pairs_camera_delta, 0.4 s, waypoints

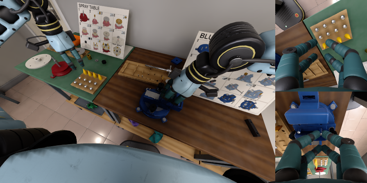R 117 17 361, -27 45 85, -40 76 -52, 0, tips 19 -9 131, 19 8 131, -19 7 131, -19 -4 131. L -277 -125 415, 0 56 83, -66 -63 42, 16, tips 19 17 131, 19 -16 131, -19 -16 131, -19 16 131. Base. Camera 456, 0 -56 -83

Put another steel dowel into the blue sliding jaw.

R: position x=-1 y=+2 z=+4 rotation rx=-0.6 ry=+0.0 rz=+0.0 grip=-1 thumb thumb_x=+0 thumb_y=+8 thumb_z=-4 index index_x=+0 index_y=-14 index_z=-6 middle middle_x=+0 middle_y=-12 middle_z=-6 ring ring_x=+0 ring_y=+12 ring_z=-6 | L: position x=+0 y=+0 z=+0 thumb thumb_x=+0 thumb_y=-1 thumb_z=+0 index index_x=+0 index_y=+0 index_z=+0 middle middle_x=+0 middle_y=+0 middle_z=+0 ring ring_x=+0 ring_y=+0 ring_z=+0 | base forward=+0 left=+0 turn_left=+0.0
